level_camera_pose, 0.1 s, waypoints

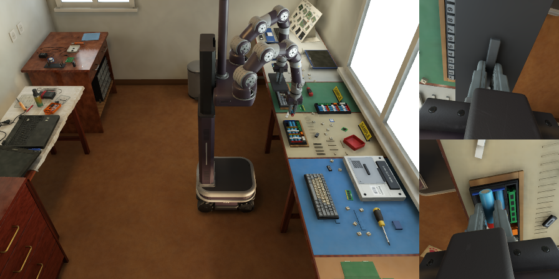R 542 1333 1788, 0 100 0, 100 0 2, 17. L 503 1303 2135, -1 100 -1, -100 -1 -3, 13. Base. Camera 1435, 0 66 75, 100 0 0
R636833697500600500600500502017 L626826784499600499400499497013 B500500500

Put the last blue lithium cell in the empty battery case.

R636833697500600500600500501000 L626826784499600499400499497000 B498478500
